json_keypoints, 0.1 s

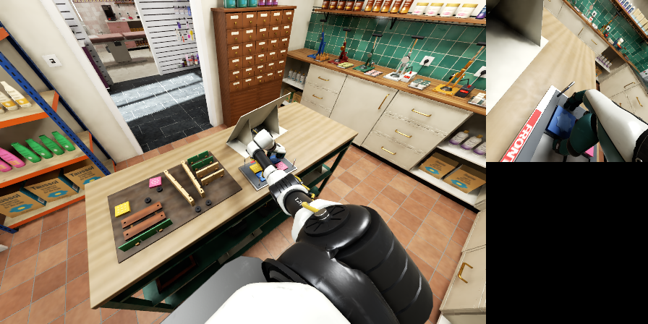R 447 -620 32, 0 0 -100, -15 -99 0, 66, tips 15 7 124, 24 86 125, 6 90 125, -10 41 63, -21 40 55. Base. Head -40 46. Camera 55 -57 693, 53 -45 -72, -64 -77 0
{"arm": {"points": [447.3, -620.0, 152.5, 453.8, -577.4, 32.5, 440.8, -662.7, 32.5], "thumb": [15.3, 6.6, 124.5], "index": [24.0, 86.2, 125.3], "middle": [6.4, 89.6, 124.9], "ring": [-9.8, 41.1, 62.5], "little": [-21.4, 39.6, 55.5]}, "base": [0.0, 0.0, 0.000], "head": [-0.698, 0.799]}

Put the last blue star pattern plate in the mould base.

{"arm": {"points": [447.0, -620.1, 189.4, 453.5, -577.6, 69.4, 440.7, -662.7, 69.4], "thumb": [14.8, 6.6, 124.5], "index": [24.0, 86.7, 125.3], "middle": [6.4, 87.9, 125.4], "ring": [-9.9, 41.1, 64.1], "little": [-21.7, 40.0, 56.7]}, "base": [-0.1, -0.2, 0.000]}
